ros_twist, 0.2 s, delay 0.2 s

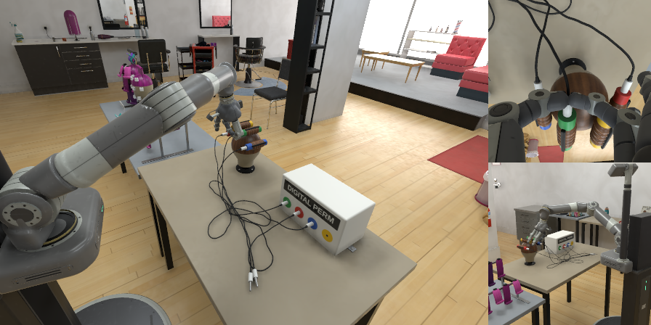R 688 364 224, 20 13 -97, -21 97 9, 0, tips 0 -14 158, 30 102 173, 0 8 161, -30 101 174. Camera 346 -621 724, 32 79 -52, 93 -36 3

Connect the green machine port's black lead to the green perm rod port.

twist: {linear: {x: 0.003, y: -0.002, z: -0.001}, angular: {x: 0.00, y: 0.00, z: 0.00}}
gripper: {position: 0.021}
thumb: {thumb_x: 0.000, thumb_y: -0.006, thumb_z: -0.003}
index: {index_x: 0.000, index_y: 0.006, index_z: -0.006}
middle: {middle_x: 0.000, middle_y: 0.008, middle_z: -0.001}
ring: {ring_x: 0.000, ring_y: 0.034, ring_z: -0.027}
